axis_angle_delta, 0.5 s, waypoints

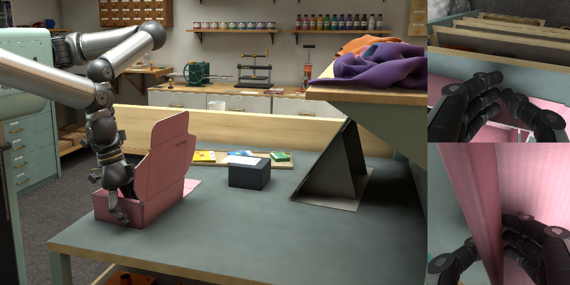R 608 -128 878, 31 0 -95, 0 100 0, 11, tips 0 -16 145, 23 12 143, 0 12 146, -23 12 146. L 451 33 913, 26 -10 -96, -11 99 -13, 0, tips 0 11 144, 23 -4 147, 0 -6 147, -23 -4 147. Base. Camera 1223 -973 1352, -40 88 -26, 91 41 0

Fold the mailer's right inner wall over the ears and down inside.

right position: -0.1 0.3 0.0; rotation: -0.14 0.81 0.57 0.2; gripper: 2.3; thumb: 0.0 -0.5 0.0; index: 0.0 1.4 0.4; middle: 0.0 0.7 0.0; ring: 0.0 0.7 0.1
left position: 0.0 0.0 0.0; thumb: 0.0 -1.1 -0.5; index: 0.0 0.6 -0.2; middle: 0.0 0.7 -0.3; ring: 0.0 0.5 -0.2
base: 0.0 0.0 0.0
